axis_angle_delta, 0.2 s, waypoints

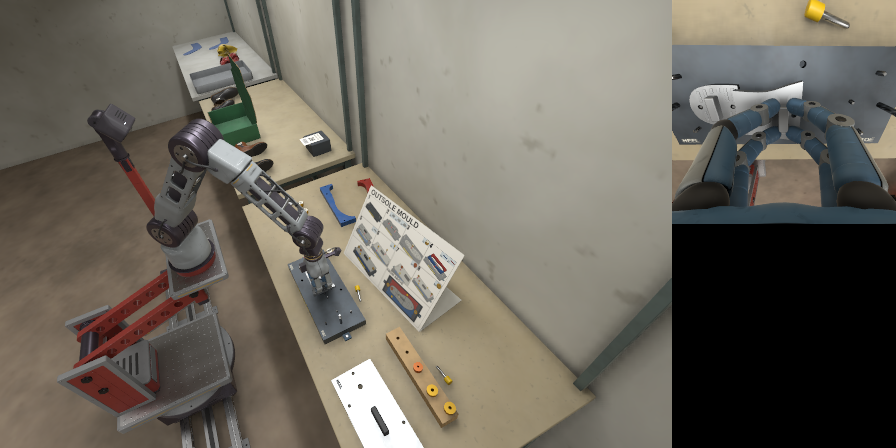R 680 -358 73, 0 -2 -100, 3 -100 2, 6, tips 19 -11 146, 18 11 146, -18 9 146, -18 -11 146. Base. Camera 529 -1063 1035, 23 68 -69, 90 -42 -11

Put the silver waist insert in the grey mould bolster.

position: 0.0 -0.1 -0.8; rotation: 0.91 -0.40 -0.06 0.4; gripper: 0.0; thumb: 0.0 1.6 -0.8; index: 0.0 -2.4 -1.2; middle: 0.0 -2.1 -1.0; ring: 0.0 2.3 -1.1
base: 0.0 0.0 0.0
